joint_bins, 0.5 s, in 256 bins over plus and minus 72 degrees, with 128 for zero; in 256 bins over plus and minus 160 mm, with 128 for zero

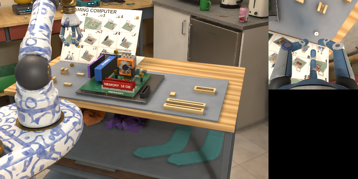R joints -44 54 -11 45 9 82 -63, 534 397 135, 0 0 -100, -17 99 0, 32, tips 0 -24 146, 20 12 146, -21 12 147. Torso joints 570. Base. Camera -476 -910 638, 67 60 -43, 66 -75 -2

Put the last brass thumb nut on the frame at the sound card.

128 135 134 139 124 110 107 57 128 128 128 128 128 128 128 128 128 128 128 128 128
